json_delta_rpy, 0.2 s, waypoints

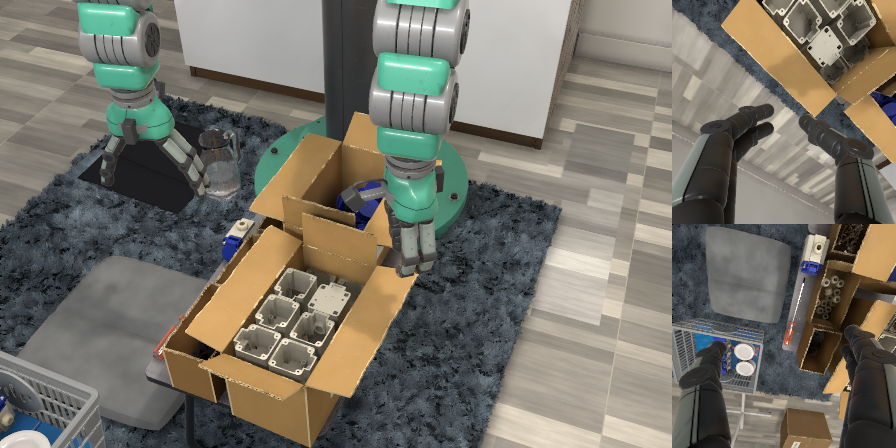R 662 -191 527, 0 0 -100, -8 100 0, 126, tips 0 -75 146, 12 74 147, -12 74 147. L 766 205 549, 0 1 -100, -88 -47 0, 27, tips 0 25 146, 12 -19 147, -12 -19 147. Camera 1454 277 1236, -72 -17 -68, -21 98 -2

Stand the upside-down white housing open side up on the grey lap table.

{"right": {"position": {"x": 0.0, "y": -0.1, "z": 0.0}}, "left": {"position": {"x": 1.0, "y": -53.9, "z": -15.3}, "rotation": {"roll": -0.4, "pitch": 0.0, "yaw": -16.6}, "grip": 0.15, "thumb": {"thumb_x": 0.0, "thumb_y": -6.0, "thumb_z": -0.1}, "index": {"index_x": 0.0, "index_y": 1.4, "index_z": 0.1}, "middle": {"middle_x": 0.0, "middle_y": 1.4, "middle_z": 0.1}}}
